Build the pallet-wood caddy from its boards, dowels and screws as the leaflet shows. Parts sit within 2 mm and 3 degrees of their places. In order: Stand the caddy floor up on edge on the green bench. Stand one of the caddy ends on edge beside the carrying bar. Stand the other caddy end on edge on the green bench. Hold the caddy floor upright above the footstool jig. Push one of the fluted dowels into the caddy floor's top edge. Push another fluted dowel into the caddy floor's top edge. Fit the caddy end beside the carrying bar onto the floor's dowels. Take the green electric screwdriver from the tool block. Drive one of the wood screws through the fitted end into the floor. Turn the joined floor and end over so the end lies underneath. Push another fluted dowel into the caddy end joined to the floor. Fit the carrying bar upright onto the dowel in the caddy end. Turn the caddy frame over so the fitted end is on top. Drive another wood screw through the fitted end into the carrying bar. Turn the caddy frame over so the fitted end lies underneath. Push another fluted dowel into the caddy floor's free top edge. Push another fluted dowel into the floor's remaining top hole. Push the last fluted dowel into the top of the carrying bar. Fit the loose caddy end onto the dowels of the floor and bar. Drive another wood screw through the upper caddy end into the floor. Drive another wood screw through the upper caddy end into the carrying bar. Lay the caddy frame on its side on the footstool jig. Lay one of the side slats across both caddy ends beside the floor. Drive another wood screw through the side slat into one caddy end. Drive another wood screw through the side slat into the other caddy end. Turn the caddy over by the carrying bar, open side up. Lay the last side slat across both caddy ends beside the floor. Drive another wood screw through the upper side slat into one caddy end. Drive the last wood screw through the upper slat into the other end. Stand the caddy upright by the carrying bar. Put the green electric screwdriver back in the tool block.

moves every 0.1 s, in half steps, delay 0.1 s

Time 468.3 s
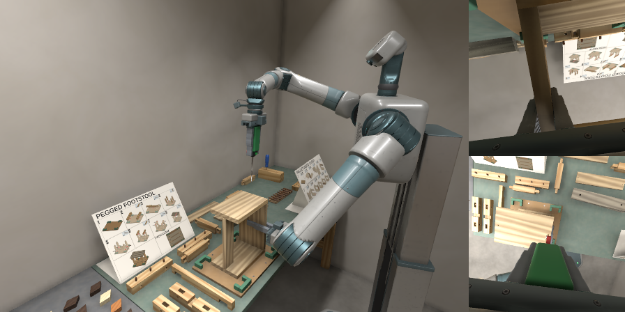C517 R520584526498600497559504580042e561506603 L518665528421499561439500421018e544619421

R508532498
R504518501
hold
hold
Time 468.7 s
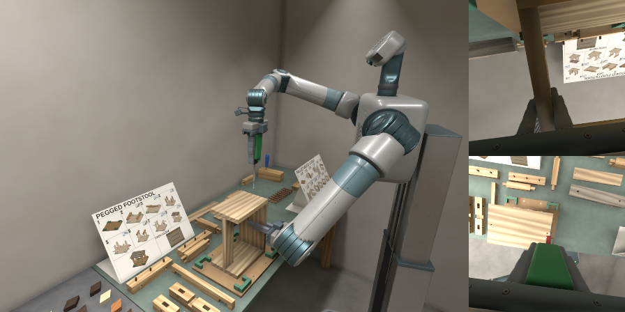C517 R522591524500600500561500580042e558508600 L518665527421499561439500421018e544619421

hold
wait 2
R503496503
R504498505
hold
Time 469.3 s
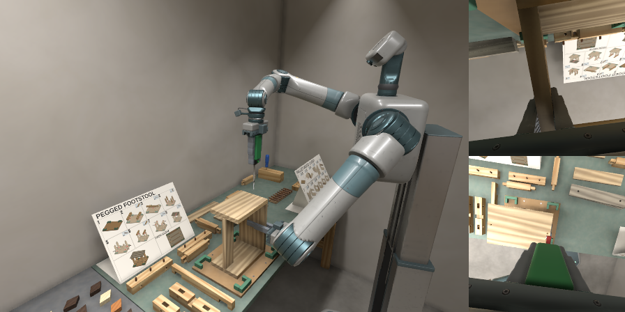C517 R521591524500600500561500580042e558509600 L518665527421499561439500421018e544619421

hold
hold
hold
hold
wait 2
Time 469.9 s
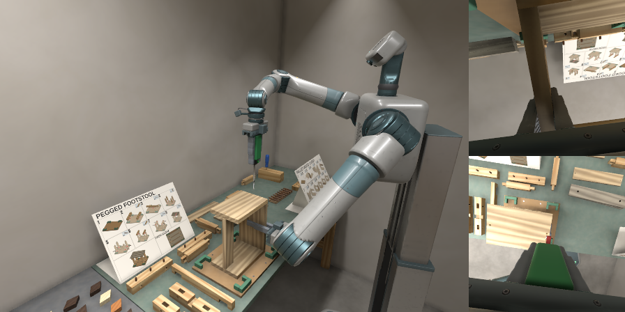C517 R522591525500600500561500580042e558509600 L518665527421499561439500421018e544619421

R504500501
R504508501
R504518501
R503526501
R503528501
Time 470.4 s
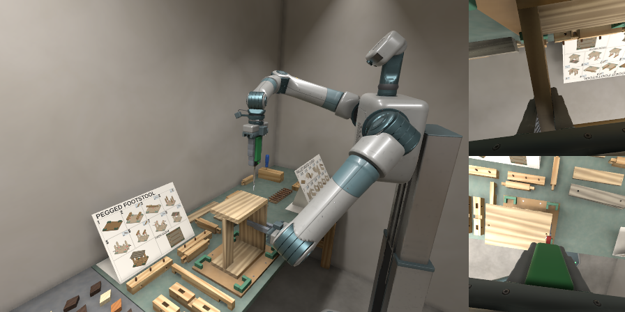C517 R522594525500600500561500580042e558511600 L518665527421499561439500421018e544619421

R503524501
R504520501
R504516501
R504516501e496506495
